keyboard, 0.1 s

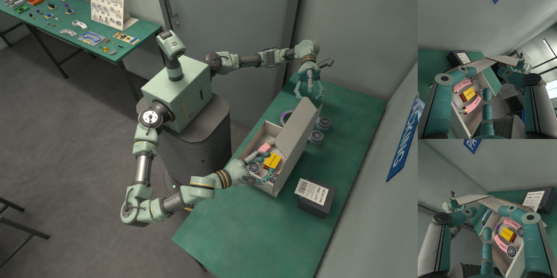R 116 731 415, 88 19 44, -9 96 -25, 45, tips 0 -29 146, 27 15 146, -27 15 146. L 332 730 713, -15 19 -97, -21 -96 -16, 46, tips 0 30 147, 27 -15 147, -27 -16 147. Base. Camera 1038, -8 81 58, 99 10 0

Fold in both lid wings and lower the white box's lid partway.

R> d3 f2 s12 i3 e2 j2 L> d12 f3 i1 q2 j3 x1
